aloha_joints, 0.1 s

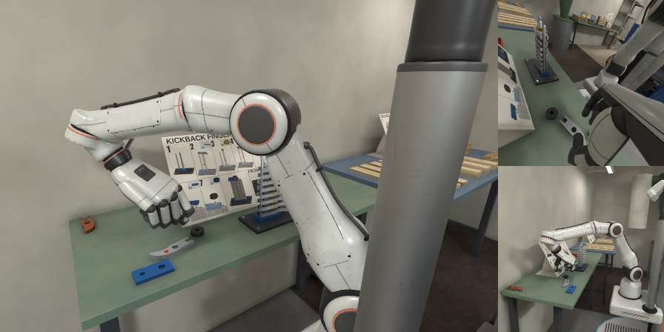R joints -35 24 78 -71 144 125, 503 200 89, 21 -17 -96, -80 -60 -7, 26, tips 23 34 154, 23 100 156, 9 62 105, -14 57 94, -30 55 85. Torso joints 275. Base. Camera -156 380 451, 79 -53 -30, -55 -84 2
[-0.611, 0.422, 1.358, -1.245, 2.522, 2.184, 0.19, 0.023, 0.034, 0.154, 0.023, 0.100, 0.156, 0.009, 0.062, 0.105, -0.014, 0.057, 0.094, -0.030, 0.055, 0.085, 0.275, 0.000, 0.000, 0.000]

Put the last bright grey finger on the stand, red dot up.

[-0.565, 0.531, 1.271, -1.218, 2.606, 2.373, 0.19, 0.024, 0.034, 0.154, 0.023, 0.099, 0.156, 0.009, 0.062, 0.106, -0.014, 0.057, 0.094, -0.030, 0.055, 0.085, 0.275, 0.000, 0.000, 0.000]
